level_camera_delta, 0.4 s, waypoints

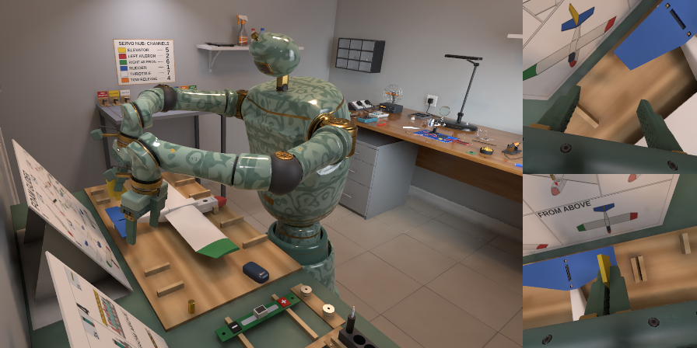R -385 441 902, -29 94 -16, -59 -4 81, 3. L -267 476 735, -16 98 7, 37 -1 93, 73. Base. Camera 569, 2 39 92, 100 -4 0

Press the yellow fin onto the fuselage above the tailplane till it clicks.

R528506436498500498497 L570500420500446490500 B500500500
